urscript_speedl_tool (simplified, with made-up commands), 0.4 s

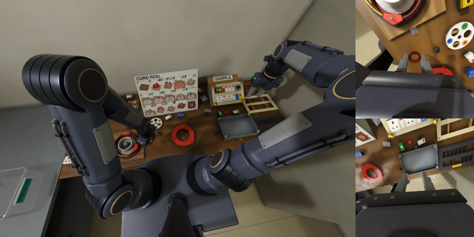R 395 470 413, 0 100 -1, 100 0 -1, 40. L -163 684 241, 0 100 0, 35 0 94, 33. Base. Camera 1587, 0 87 50, 100 0 0

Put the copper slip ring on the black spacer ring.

right: speedl(in_tool([0.000, -0.001, 0.000, 0.00, 0.00, 0.00]), a=5)
right: rq_move(163)
left: speedl(in_tool([0.212, -0.089, -0.004, 0.00, 0.00, 0.00]), a=5)
left: rq_move(193)
set_base([0.000, 0.000, 0.000])
